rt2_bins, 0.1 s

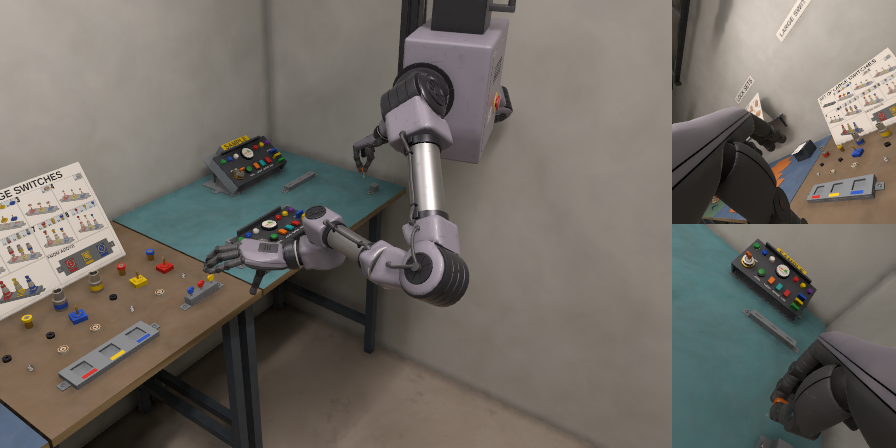R 365 -517 115, 3 -3 -100, 96 -28 4, 0, tips 15 38 124, 21 52 126, 5 52 124, -12 43 55, -28 40 51. L 379 373 227, 60 22 -77, -72 -26 -64, 96, tips 15 12 123, 26 -105 124, 5 -106 125, -16 -106 122, -40 -102 103. Base. Camera -208 1329 981, 30 -82 -49, -94 -35 1

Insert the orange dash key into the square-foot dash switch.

0 128 128 128 128 128 128 255 128 128 128 128 128 128 128 128 128 128 128 128 128 128 128 128 128 128 128 128 128 0 128 128 128 128 128 128 128 128 128 128 128 128 128 128 128 126 133 134
